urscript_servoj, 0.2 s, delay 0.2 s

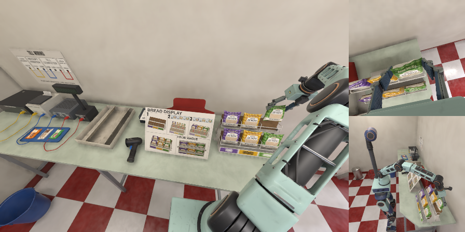R joints 46 50 12 52 4 62 -38, 619 -422 263, 34 -1 -94, -4 -100 -1, 89. Torso joints 437. Base. Camera 1 144 727, 71 8 -70, 12 -99 0
servoj([0.7969, 0.8788, 0.2033, 0.9145, 0.0652, 1.0794, -0.6713])
rq_move(90)
set_torso([0.437])
set_base([0.000, 0.000, 0.0000])

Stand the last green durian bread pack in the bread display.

servoj([0.7963, 0.8841, 0.1998, 0.9451, 0.0620, 1.0495, -0.6738])
rq_move(91)
